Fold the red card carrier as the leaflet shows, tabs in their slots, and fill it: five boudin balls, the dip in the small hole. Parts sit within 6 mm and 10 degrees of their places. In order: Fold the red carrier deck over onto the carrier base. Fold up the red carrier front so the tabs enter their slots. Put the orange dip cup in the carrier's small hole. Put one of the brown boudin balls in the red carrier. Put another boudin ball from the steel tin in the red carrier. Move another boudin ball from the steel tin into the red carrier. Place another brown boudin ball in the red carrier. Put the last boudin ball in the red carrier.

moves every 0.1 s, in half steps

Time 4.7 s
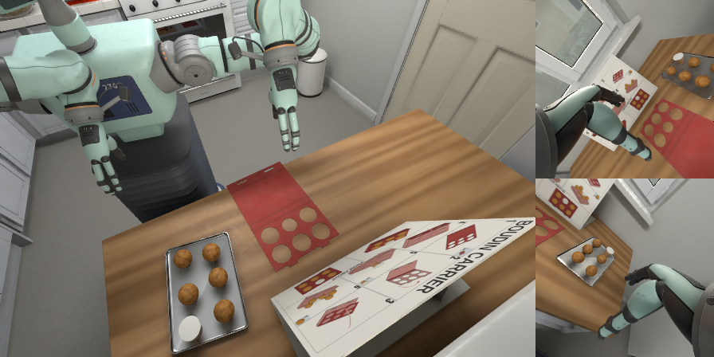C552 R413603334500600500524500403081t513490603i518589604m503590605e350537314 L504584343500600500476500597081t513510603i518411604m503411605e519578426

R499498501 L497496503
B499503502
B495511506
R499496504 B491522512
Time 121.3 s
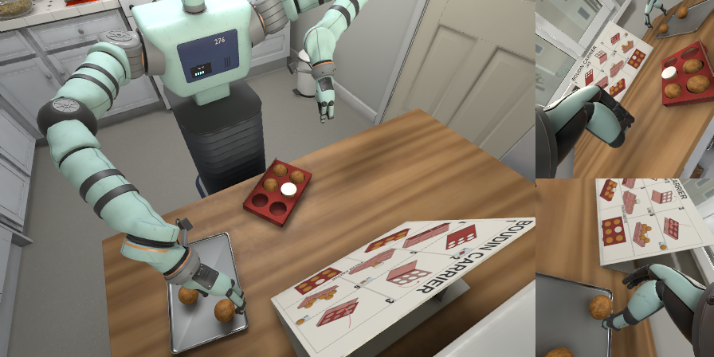C552 R470638275496598480595497467065t513500605i518579605m503578605e401573341 L535618392507599489482512598000t517463568i515461604m506464562e569549475

R495506485
R499502501
hold
hold
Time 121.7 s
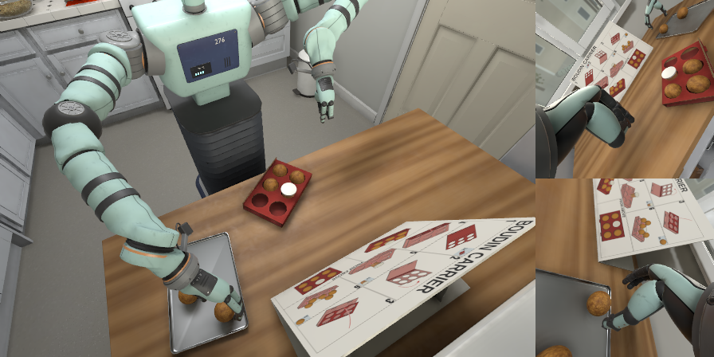C552 R470639274496598479594497467065t513500605i518579605m503578605e402575341 L535618392507599489482512598000t517463568i515461604m506464562e569549475

hold
R500516503t500501500i500498500m500497500
R500534503t500503500i500496500m500495500
R500540503i500496500m500495500
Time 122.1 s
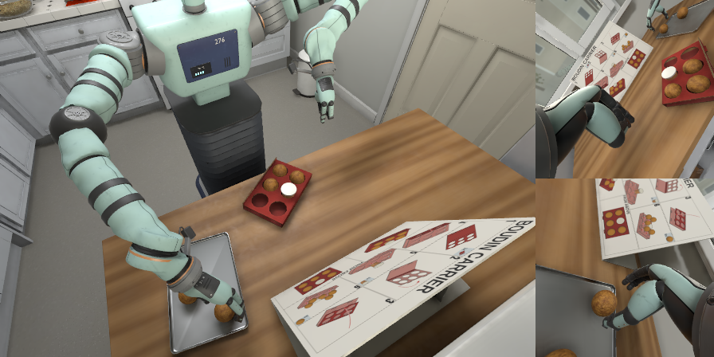C552 R470644274496598480594497467061t513502605i518576605m503575605e403578341 L535618392507599489482512598000t517463568i515461604m506464562e569549475

R497538503t500503500i500496500m500495500
R497524503t500503500i500496500m500495500
R499512504t500503500i500496500m500495500
R499504504t500503500i500495500m500495500
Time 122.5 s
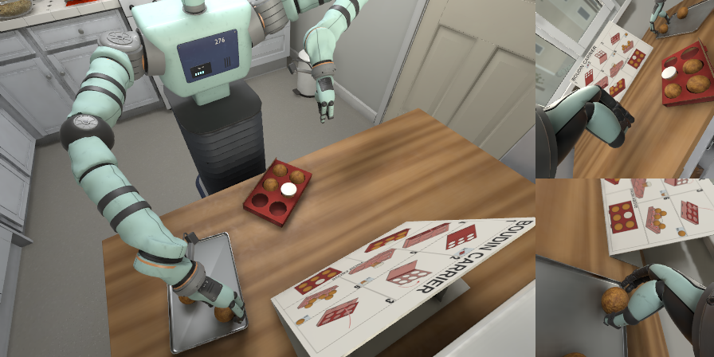C552 R470650274496598479594497467052t513505605i518571605m503569605e404582342 L535618392507599489482512598000t517463568i515461604m506464562e569549475

Rt500503500i500495500m500495500
Rt500503500i500495500m500495500
Rt500503500i500495500m500495500
Rt500504500i500495500m500495500
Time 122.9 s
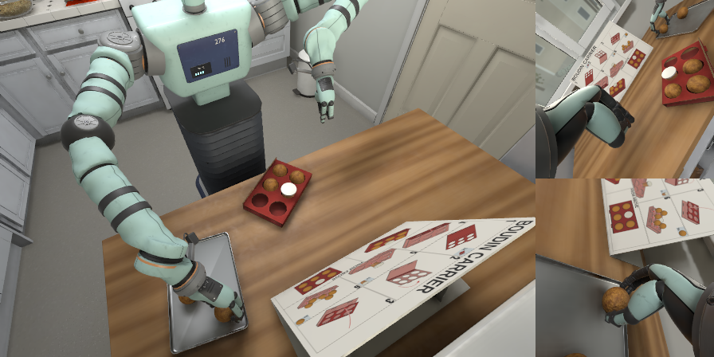C552 R470650274496598479594497467042t513509605i518565605m503563605e404583342 L535618392507599489482512598000t517463568i515461604m506464562e569549475

Rt500504500i500495500m500495500
Rt500504500i500494500m500495500
Rt500499500i500497500m500501500
Rt500506499i500497499m500499499
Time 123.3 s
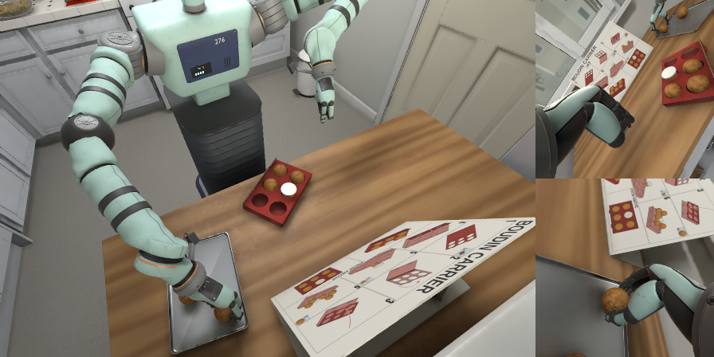C552 R470650274496598479594497467039t513509605i518561606m503560605e404583342 L535618392507599489482512598000t517463568i515461604m506464562e569549475

Rt500513499i500494499m500497499
Rt501515498i500493498m500496499
Rt501511499i500494499
Rt501511499i499492499m500495499
hold
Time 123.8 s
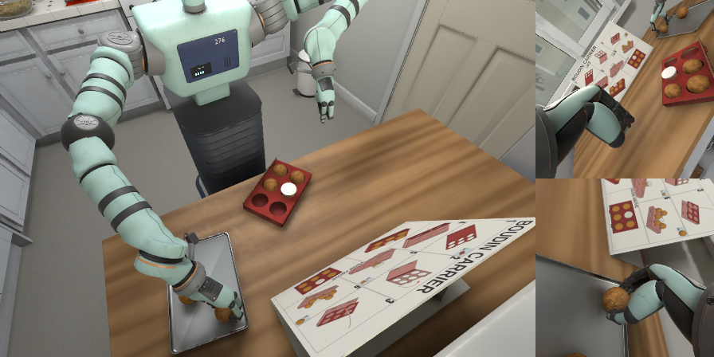C552 R470650274496598479594497467035t513512605i518560606m503559605e404583342 L535618392507599489482512598000t517463568i515461604m506464562e569549475

Ri499492498
R496496504
hold
hold
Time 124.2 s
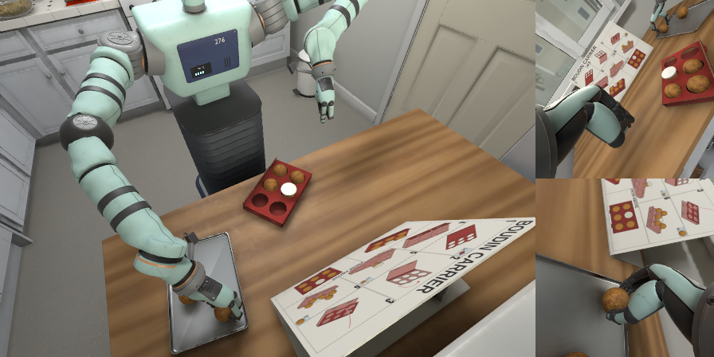C552 R470650274496598479594497467035t513511605i517560605m503559605e404582341 L535618392507599489482512598000t517463568i515461604m506464562e569549475

hold
R499458504
R500422506e491450497
R506420522500494500500t500513498e489444500
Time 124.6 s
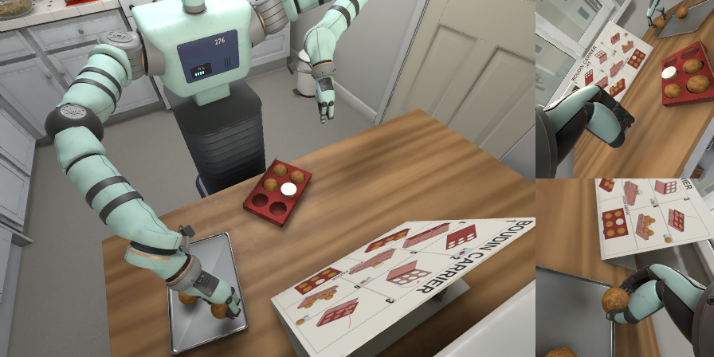C552 R470640275496598479594497467035t513511605i517560605m503559605e402576341 L535618392507599489482512598000t517463568i515461604m506464562e569549475

R517440543500488500500t500514498i500492499m501496499
R530466570500482500500t500515498m501495499
R539488592501476499500t500516497i500490497
R545496604501472499500i500490497m500494498
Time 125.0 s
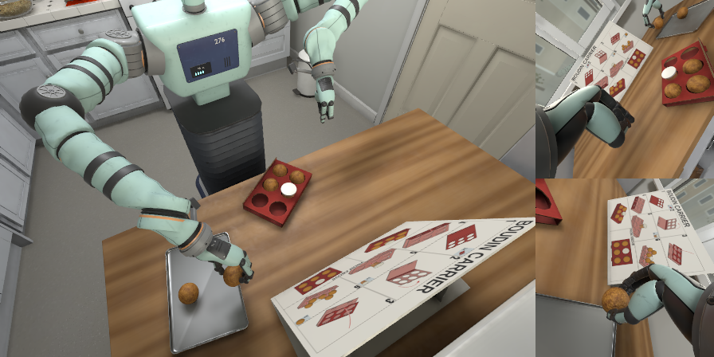C552 R477634291500598478598496482034t512512605i518560605m504559605e398567342 L535618392507599489482512598000t517463568i515461604m506464562e569549475

R546498605501472501500e510476504
R546498605501472501500e518478504
R546500608501472499500e521484504
R546500608501472499500
